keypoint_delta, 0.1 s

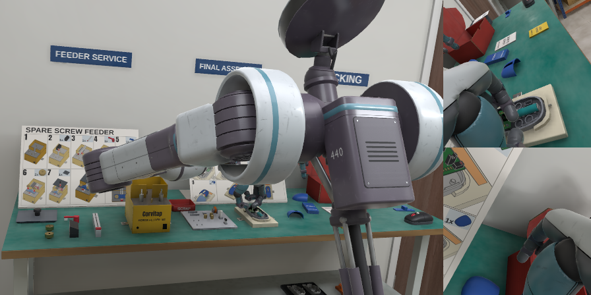R 392 441 1899, 20 98 -3, 14 0 99, 40, tips 21 16 153, 21 100 155, 9 54 93. L 146 512 1561, 4 100 4, -84 6 -55, 2, tips 24 -42 133, 27 -75 135, 8 -54 93. Base. Camera 563, 2 19 98, 100 -9 0

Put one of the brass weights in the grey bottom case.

R499500500500500495502500504t500501500i500499500m500500499 L450501496500500494496500500t499500500i499501501m500500500 B500500500
